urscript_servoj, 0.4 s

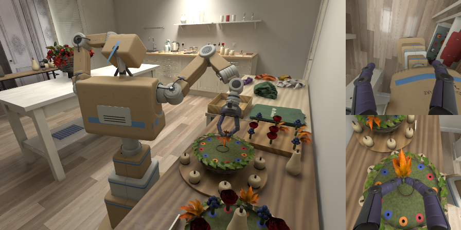R joints 133 26 75 124 21 38 6, -113 -560 193, -60 12 -79, 19 98 0, 3, tips 0 -10 145, 0 9 145. L joints 153 17 -93 110 -81 60 -84, 251 130 315, 0 0 -100, 0 -100 0, 126, tips 0 75 146, 0 -74 147. Torso joints 433. Base. Camera -900 -555 648, 87 27 -42, 27 -96 -4
servoj([2.3223, 0.4604, 1.3074, 2.1726, 0.3745, 0.6594, 0.1039]) # right
rq_move(250) # right
set_thumb([0.000, -0.010, 0.145]) # right
set_index([0.000, 0.009, 0.145]) # right
servoj([2.6774, 0.2931, -1.6319, 1.9162, -1.4204, 1.0431, -1.4648]) # left
rq_move(0) # left
set_thumb([0.000, 0.075, 0.146]) # left
set_index([0.000, -0.074, 0.147]) # left
set_torso([0.433])
set_base([0.000, 0.000, 0.0000])

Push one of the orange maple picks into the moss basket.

servoj([2.4338, 0.7012, 1.1432, 2.1326, 0.3619, 0.6200, 0.1232]) # right
rq_move(255) # right
set_thumb([0.000, 0.000, 0.141]) # right
set_index([0.000, -0.006, 0.138]) # right
servoj([2.6756, 0.2939, -1.6346, 1.9160, -1.4204, 1.0408, -1.4676]) # left
